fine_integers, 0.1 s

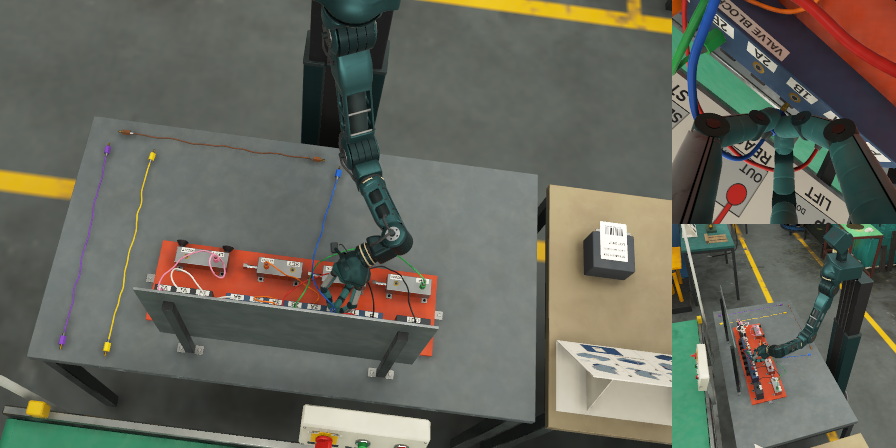R 593 54 115, 63 -24 -74, 6 96 -26, 0, tips 0 -12 150, -1 0 145, -11 6 151. Base. Camera 1131 0 1927, -39 1 -92, -11 99 6
59322,5356,11477,-410,24347,-3499,21,0,-1216,14989,-66,-38,14496,-1065,615,15124,0,0,0

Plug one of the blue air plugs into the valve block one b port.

59301,5375,11521,-412,24351,-3480,10,0,86,14286,-869,-540,13892,937,-586,13722,16,0,-3
